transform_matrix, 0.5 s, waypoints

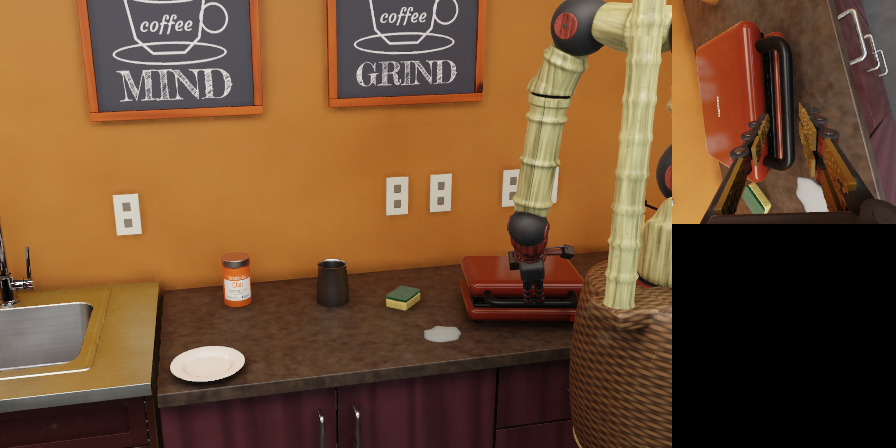R 480 1 1020, 50 -43 -75, -71 29 -64, 39. Camera -874 947 1664, 91 -30 -29, -32 -95 -2
matrix: -0.487 -0.713 0.505 0.480 -0.859 0.285 -0.426 0.001 0.160 -0.641 -0.751 1.020; gripper: 0.039

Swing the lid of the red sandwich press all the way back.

matrix: -0.488 -0.715 0.501 0.515 -0.857 0.284 -0.429 -0.029 0.164 -0.639 -0.752 0.960; gripper: 0.023
